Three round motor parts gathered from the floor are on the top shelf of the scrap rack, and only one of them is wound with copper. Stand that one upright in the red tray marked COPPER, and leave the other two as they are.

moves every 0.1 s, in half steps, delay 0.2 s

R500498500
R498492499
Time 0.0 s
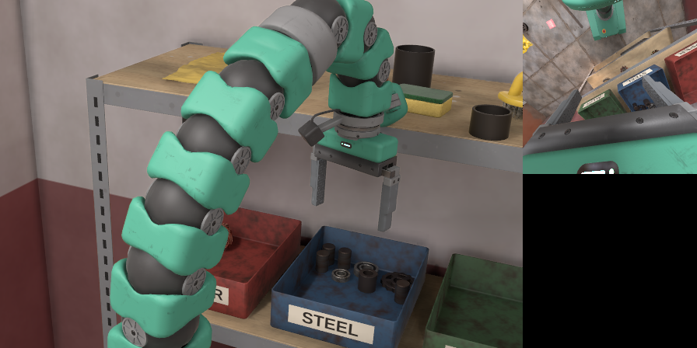C523 R539613479500600500427500568110e500554434

R498478499e500482500
R500462500e500464500
R500454500e500456500
R499454498e500458500
R499460498e501462498
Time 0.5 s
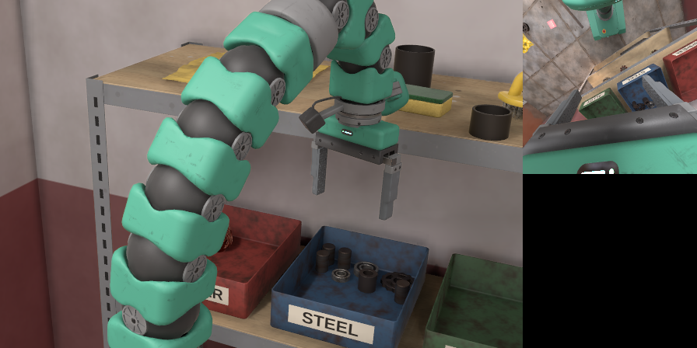C523 R539607479500600500427500568110e500550434

R500476500e501470498
hold
hold
hold
hold
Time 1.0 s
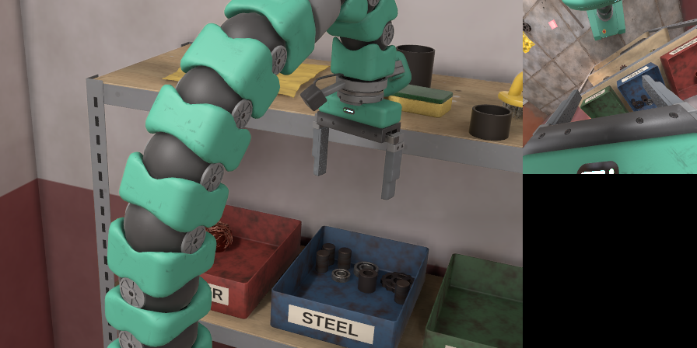C523 R539601479500600500427500568110e500542434

hold
R498482514503502497479
R498466529506506493500e473492528
R497454545510508488500e461490539
R498444556511512483500
R498440562516514480500
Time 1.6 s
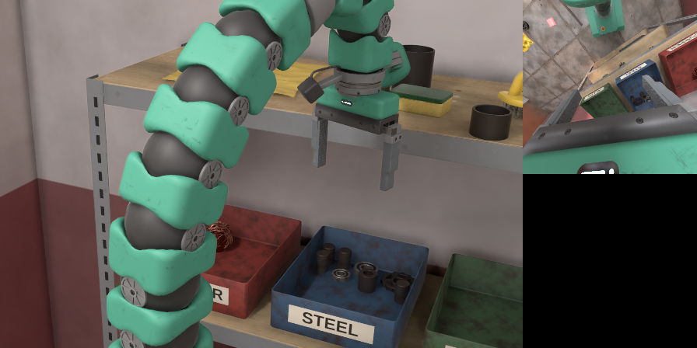C523 R539597482503600503428500570098e498541436

R499442568519514478500
R499448566517516478500
R501450569517516478500
R500452571519516477500
R499454573519516477500
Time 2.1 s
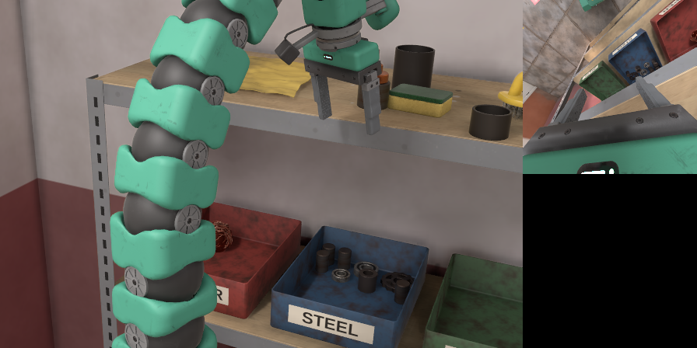C523 R539582500522596515438503578089e489539446

R496454576519514478500
R498460577516512480500
R500472563513510485500
R499482546509506490500
R501490525
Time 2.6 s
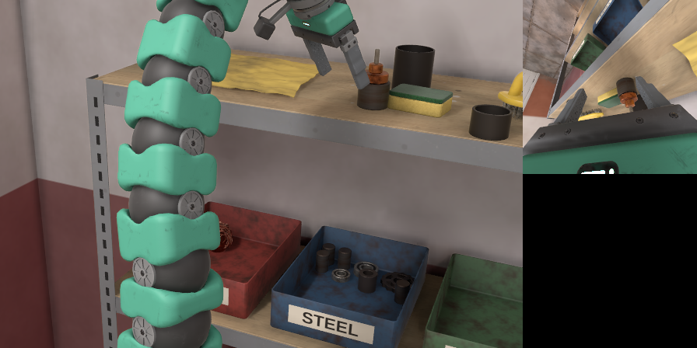C523 R538570520544586524450501587089e482541458

R500492513503502497500
R500494506
hold
hold
hold
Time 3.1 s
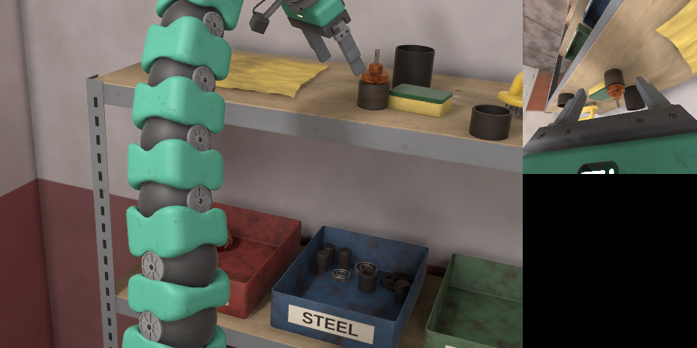C523 R538567527549583526453500588089e482542464

hold
hold
R498496499
R498494499
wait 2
R511508505500502500500
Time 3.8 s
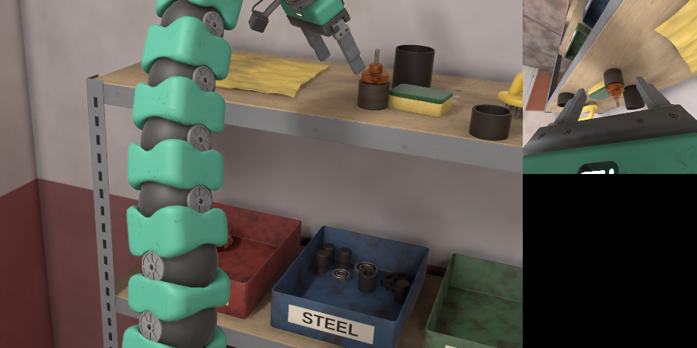C523 R538567527549583526453500588089e482542464

R525516516500506500500
R535524523500508500500
R538528526500508500500
R541530525500508500500
R543528525500506500500
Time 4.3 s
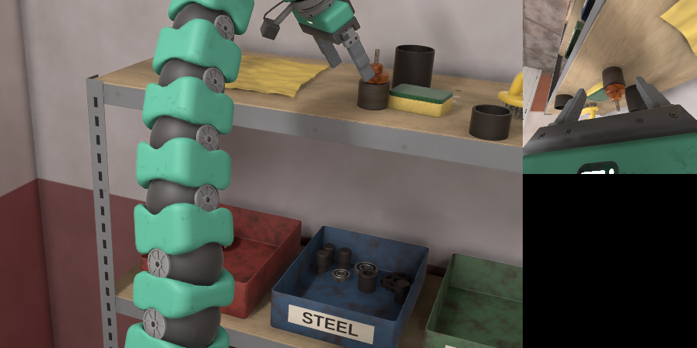C523 R544571531550583524457500590089e485544467

R538524520
R531520515
R522514511
R516510509
R507504504
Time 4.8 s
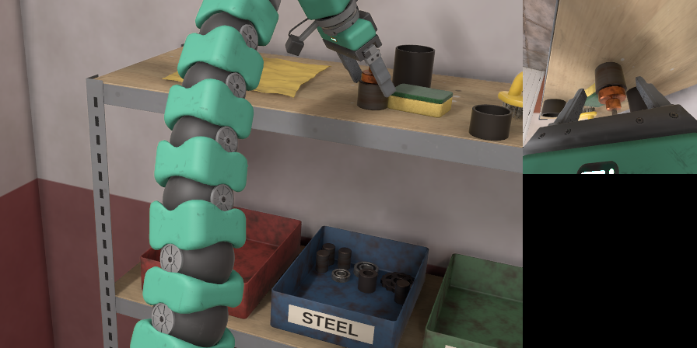C523 R554579537551583522460500592089e492548474

R502500501
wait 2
R498498499500500500460
R498498499500500500460
R499498498500500500460
R499498498500500500460
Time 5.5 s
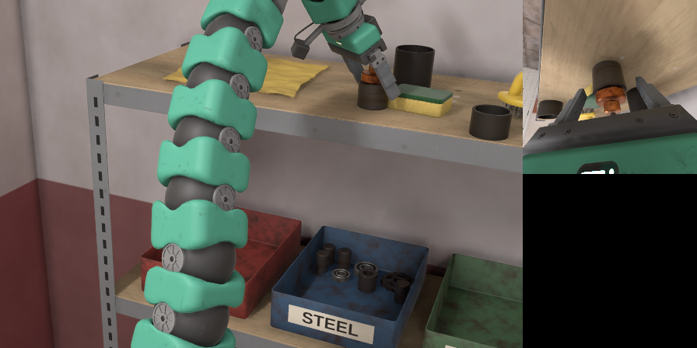C523 R556580538551583522460500592089e494549475

R501498498500500500460
R501498498500500500490
R501498498500500500490
R500498500500500500490
R500492500
R499486498
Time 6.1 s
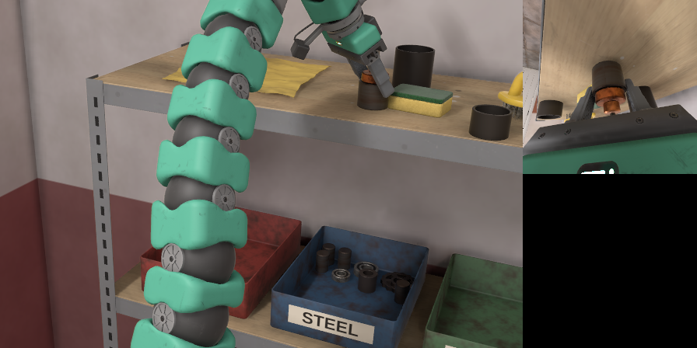C523 R556580538551583522460500592053e494549475

R497474497
R489462495
R481464492
R475466486
R475470486
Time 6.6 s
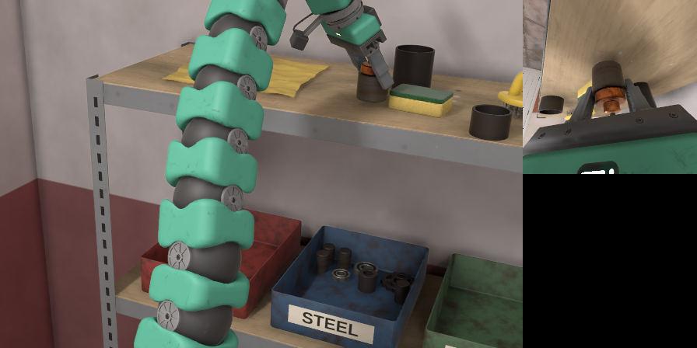C523 R555576537551583522460500592053e495549476

hold
hold
hold
hold
hold
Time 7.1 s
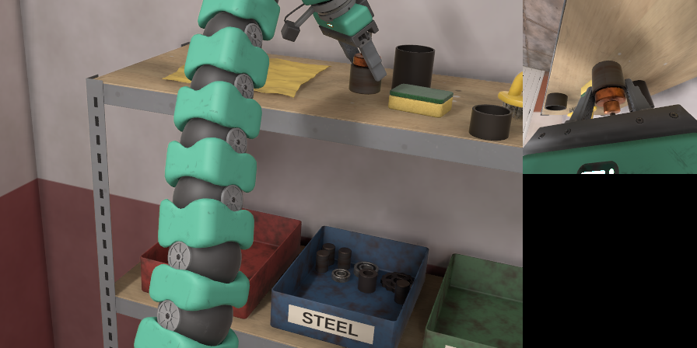C523 R552572536551583522460500592053e494548475

R497494497
R495494496
hold
R497492497
hold
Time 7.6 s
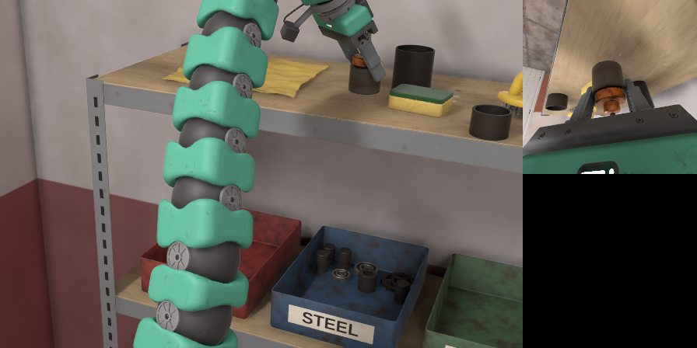C523 R551573535551583522460500592053e493547475

hold
R479492479
R457492460
R435488445501496498500
R426490439501490498500
R422492433500488500500
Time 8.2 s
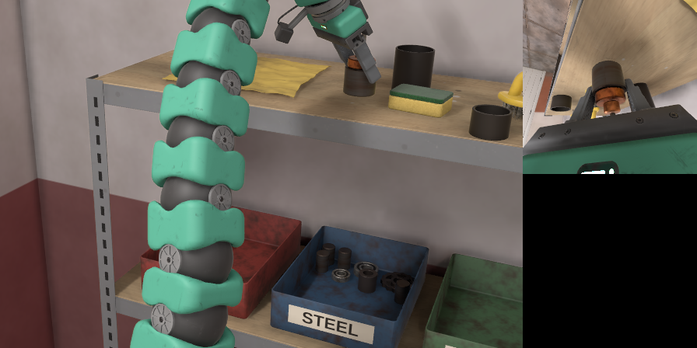C523 R547573532551583522460500592053e488545470

R417492430500486500500
R415504435499484502500
R414516444499482502500
R415532454500480500500
R418550466498482499500
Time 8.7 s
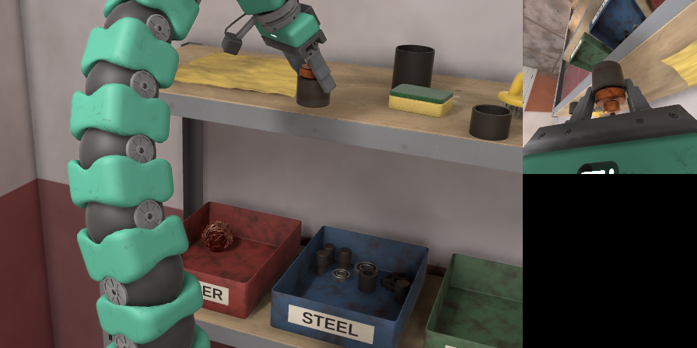C523 R526573514548583529449500586053e465541447

R426564482499482502500
R435574495499480502500
R442580506499478502500
R444582513499478502500
R448584514499478502500
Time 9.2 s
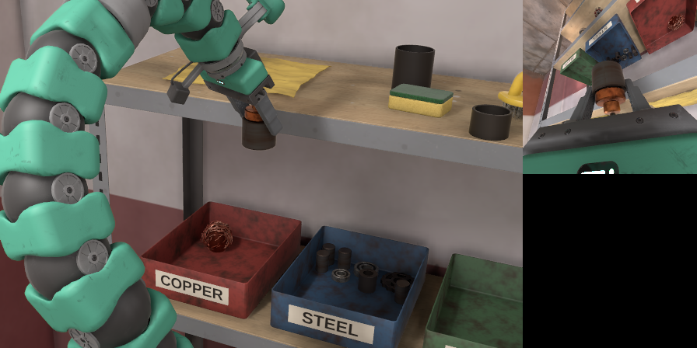C523 R505590507542582538434500575053e449548430

R448584514500478500500
R448582514500480500500
R447584516498480501500
R448588514498480501500
R447586516499482502500
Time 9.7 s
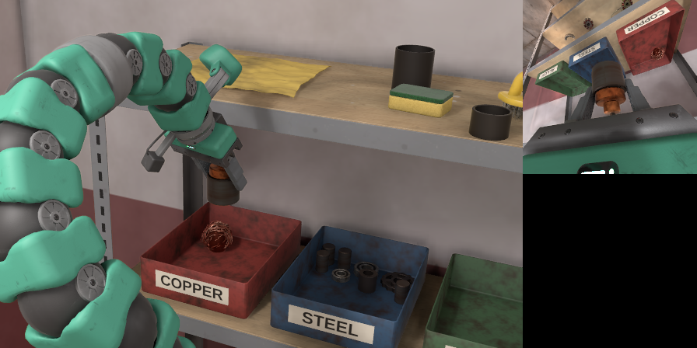C523 R490616512534582546420500560053e445558425

R447584516500482500500
R448584514500484500500
R445584515499486502500
R446586520498488501500
R453582538500492500500
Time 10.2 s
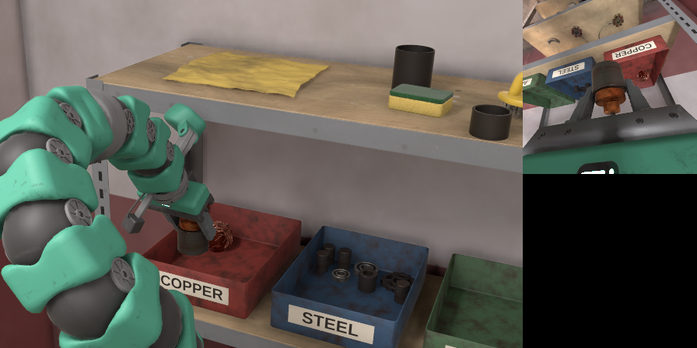C523 R477642516526582550411500545053e444566428

R464572552
R479556573499498502500
R492536591
R508516600
R516502603
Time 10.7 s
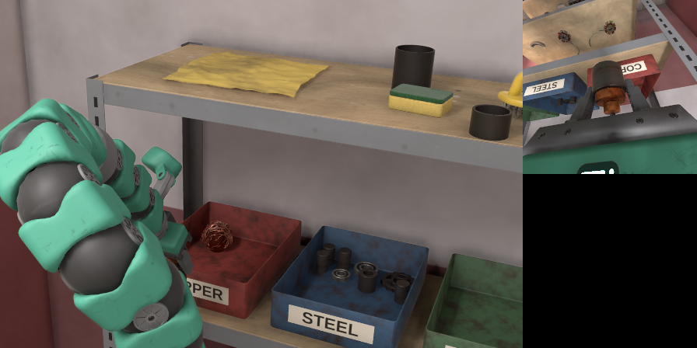C523 R467665529523583551408501540053e439574448

R521492606
R523494605
R526504602
R529520594
R529538573
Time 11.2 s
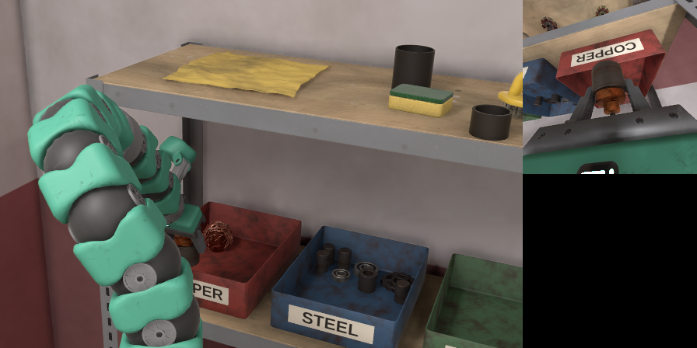C523 R472668556522583551408500540053e444577475

R527552552
R523556534
R519556522
R515544513500500500500
R513536512
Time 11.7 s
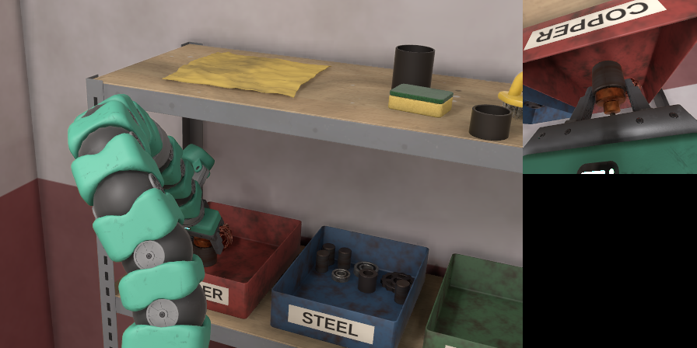C523 R479681575522583551408500540053e451587496

R510528509
R507518504
R504506501
hold
R498492499
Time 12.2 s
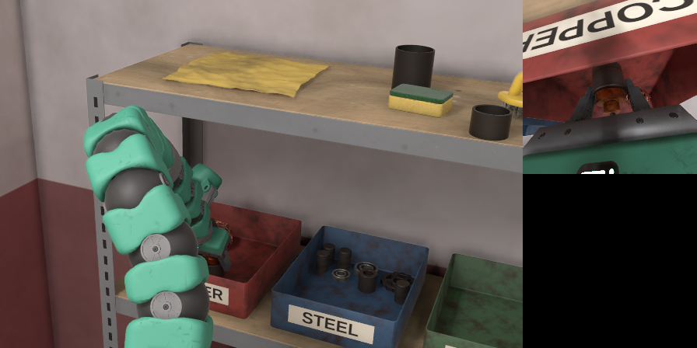C523 R483692578522583551408500540053e454594503

hold
hold
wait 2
R500494500
hold
hold
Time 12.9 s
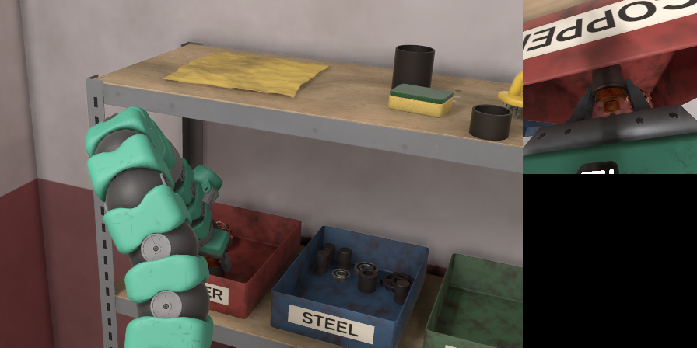C523 R483692578522583551408500540053e454594504

hold
R499494498
R499500498
R499504498
R499504498
R499504498
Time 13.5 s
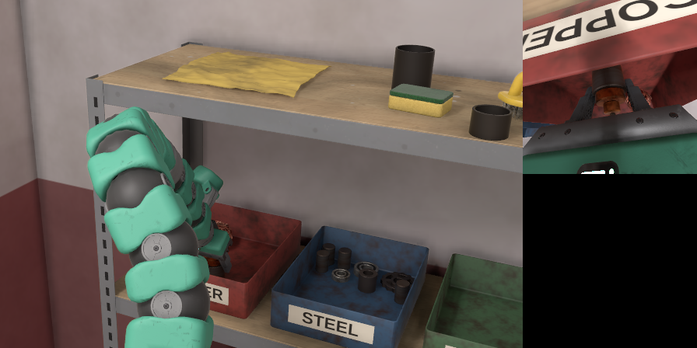C523 R483693578522583551408500540053e455595504

R499504498
R501504498
R499494498
hold
hold
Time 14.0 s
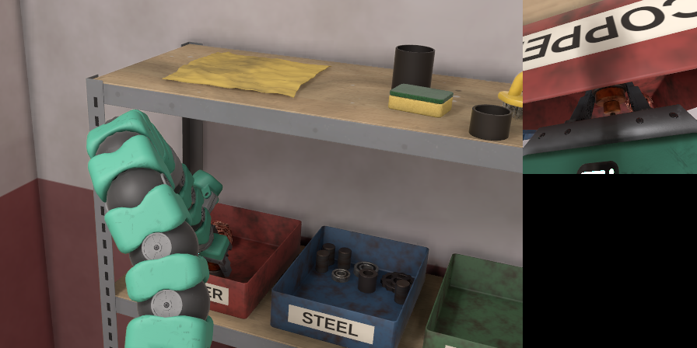C523 R483695578522583552408500540053e454596505

hold
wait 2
R501496498500500500523
hold
hold
R501498498
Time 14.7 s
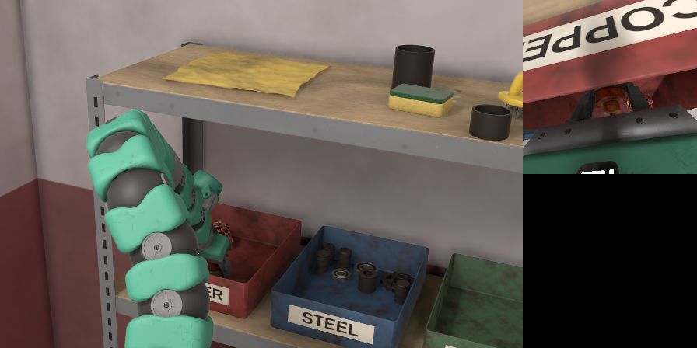C523 R483695578522583551408500540054e454596505

R499498498
R497486491
R492470483
R488448476
R487430473
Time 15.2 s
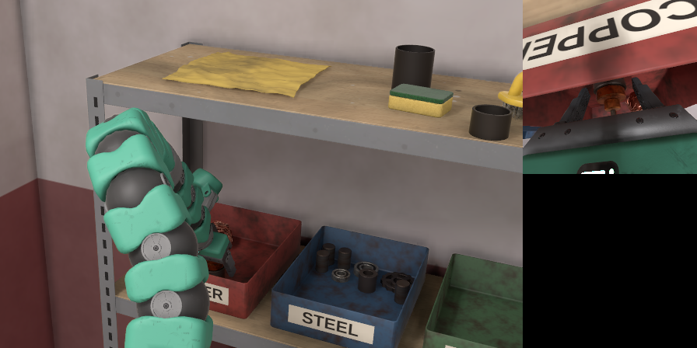C523 R482693577522583551408500540076e454595504

R486416469
R485416466
R479424452
R470446433
R466466423
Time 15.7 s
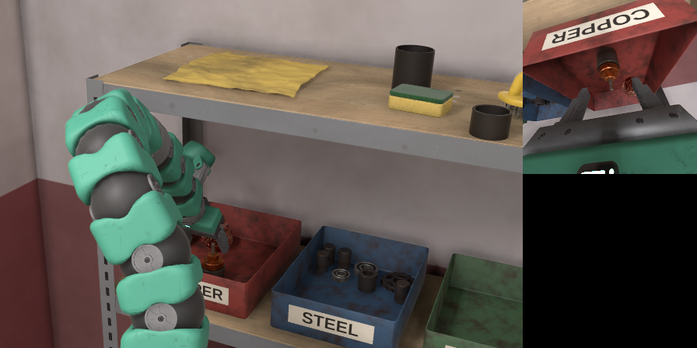C523 R479674569522583552408500540076e451583490

R469486422
R476494434
R481496453
R489500474
hold
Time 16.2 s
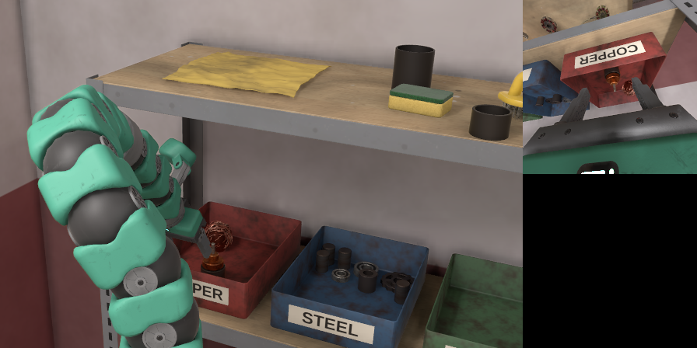C523 R471668550522582552408500539076e444576470

hold
hold
hold
hold
hold
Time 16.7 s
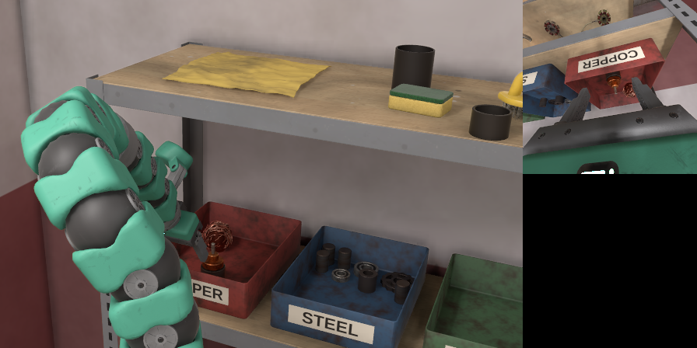C523 R470668548522583551408500540076e442576468

hold
hold
hold
hold
hold
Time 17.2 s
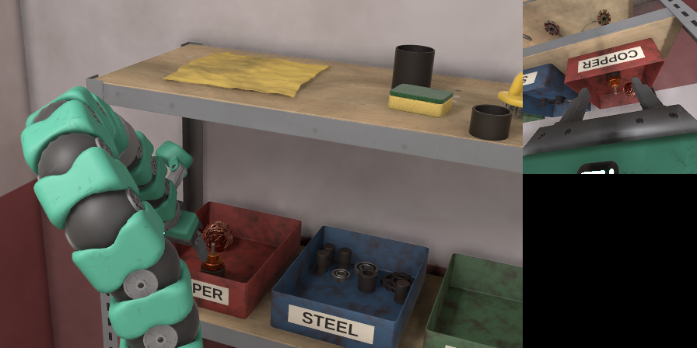C523 R470668548522583551408500540076e442576468

done
